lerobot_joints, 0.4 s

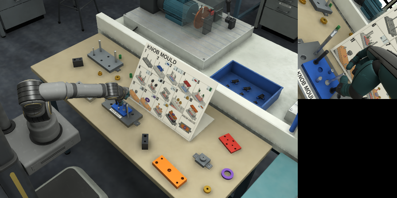R joints -59 -32 -90 122 4 34 -61, 401 -165 85, 6 4 -100, 94 34 7, 8, tips 14 25 90, 15 54 92, 5 36 62. Torso joints 488. Base. Camera -239 -983 1151, 49 50 -71, 72 -70 0
{"j1.pos": -58.8, "j2.pos": -32.5, "j3.pos": -90.1, "j4.pos": 122.2, "j5.pos": 3.7, "j6.pos": 34.1, "j7.pos": -60.6, "grip.pos": 10, "thumb_x.pos": 14.1, "thumb_y.pos": 24.5, "thumb_z.pos": 90.0, "index_x.pos": 14.5, "index_y.pos": 54.4, "index_z.pos": 91.8, "middle_x.pos": 5.2, "middle_y.pos": 36.1, "middle_z.pos": 62.1, "t1.pos": 487.8, "forward.pos": 0.0, "left.pos": 0.0, "turn_left.pos": 0.0}

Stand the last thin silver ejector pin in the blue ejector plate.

{"j1.pos": -52.4, "j2.pos": -24.9, "j3.pos": -73.9, "j4.pos": 122.3, "j5.pos": 8.3, "j6.pos": 35.7, "j7.pos": -51.7, "grip.pos": 11, "thumb_x.pos": 14.2, "thumb_y.pos": 24.1, "thumb_z.pos": 90.0, "index_x.pos": 14.5, "index_y.pos": 53.8, "index_z.pos": 91.7, "middle_x.pos": 4.8, "middle_y.pos": 36.4, "middle_z.pos": 61.8, "t1.pos": 487.7, "forward.pos": 0.2, "left.pos": 0.1, "turn_left.pos": 0.0}
